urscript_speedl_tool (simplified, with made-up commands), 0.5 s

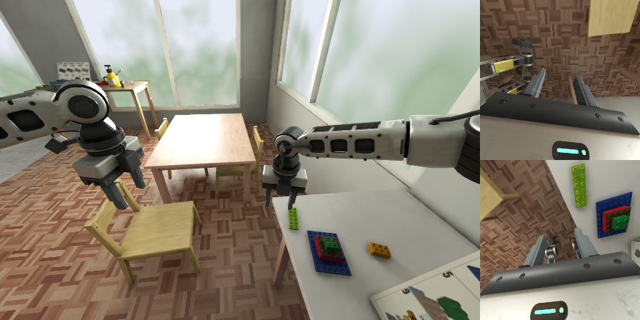R 117 401 354, 0 100 -1, 98 0 -18, 55. L -252 288 284, 0 100 1, 16 -1 99, 55. Base. Camera 1281, 0 57 82, 100 0 0

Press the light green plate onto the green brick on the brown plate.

right: speedl(in_tool([0.106, 0.110, 0.127, 0.00, 0.01, 0.02]), a=5)
right: rq_move(127)
left: speedl(in_tool([0.000, 0.000, 0.000, 0.00, 0.00, 0.00]), a=5)
left: rq_move(127)
set_base([0.000, 0.000, 0.000])
